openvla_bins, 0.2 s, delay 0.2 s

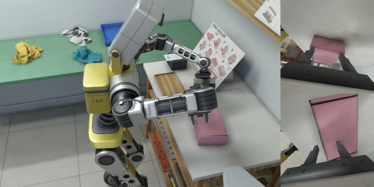R 310 143 1409, 22 73 65, 98 -19 -12, 57. L 359 36 1524, 2 99 14, 100 -2 3, 80. Base. Camera 1121, 0 -75 -66

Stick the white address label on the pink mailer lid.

148 141 104 136 119 136 1 112 99 147 141 135 104 92 128 128 128
